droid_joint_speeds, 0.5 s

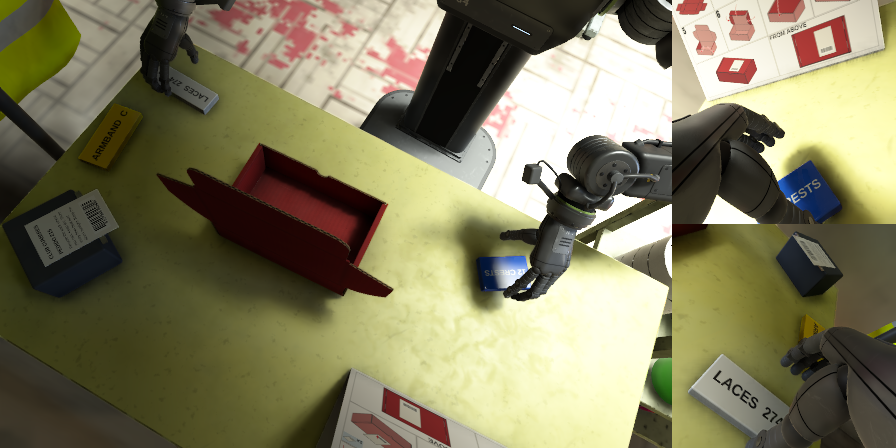R joints 75 95 -85 114 70 -46 29, 452 -438 54, 0 0 -100, 100 -1 0, 71, tips 12 -3 105, 18 81 106, 3 81 105, -10 81 102, -24 81 89. L joints 76 69 -86 136 40 -78 106, 464 224 67, 15 -25 -96, -88 -48 -1, 81, tips 13 9 103, 18 -87 105, 3 -88 105, -11 -88 102, -24 -87 86. Torso joints 581. Base. Camera 786 29 730, -33 -11 -94, -51 86 8

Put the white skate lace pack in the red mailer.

[0.00, 0.00, 0.00, 0.00, 0.00, 0.00, -0.01, 0.13, 0.000, 0.000, 0.000, 0.000, 0.000, 0.000, 0.000, 0.000, 0.000, 0.000, 0.000, 0.000, 0.000, 0.000, 0.000, -0.02, 0.01, 0.00, 0.01, -0.03, 0.01, 0.03, 0.00, 0.000, 0.000, 0.000, 0.000, 0.000, 0.000, 0.000, 0.000, 0.000, 0.000, 0.000, 0.000, 0.000, 0.000, 0.000, 0.000, 0.000, 0.000, 0.000]
